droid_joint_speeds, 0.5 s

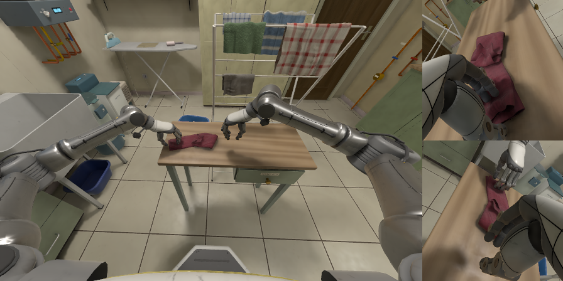R joints 56 48 -50 113 81 -67 -10, 601 -86 920, 1 -3 -100, 21 98 -3, 25, tips 15 30 134, 25 71 135, 7 72 135, -11 72 132. L joints 41 57 -43 104 89 -58 -30, 629 224 838, 3 -7 -100, -32 95 -7, 44, tips 14 -21 134, 25 -81 135, 6 -81 135, -11 -81 132. Torso joints 687. Base. Camera 136 3 1385, 69 2 -73, 3 -100 0

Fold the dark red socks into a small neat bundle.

[-0.35, 0.51, 0.25, 0.21, 0.37, 0.08, -0.48, 0.76, 0.000, 0.000, 0.000, 0.000, 0.000, 0.000, 0.000, 0.000, 0.000, 0.000, 0.000, 0.000, 0.00, -0.01, 0.00, -0.01, 0.00, 0.00, 0.00, 0.58, 0.000, 0.000, 0.000, 0.000, 0.000, 0.000, 0.000, 0.000, 0.000, 0.000, 0.000, 0.000, 0.000, 0.000, 0.000, 0.000]
